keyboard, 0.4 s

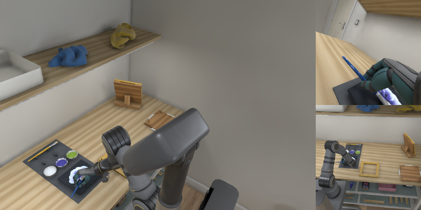R -284 993 673, -38 86 -33, -92 -36 13, 6, tips 13 30 104, 17 48 105, 3 48 105. Base. Camera 1049, 6 58 81, 99 -10 0

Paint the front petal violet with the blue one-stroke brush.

> a27 r1 s7 k1 e16 x6
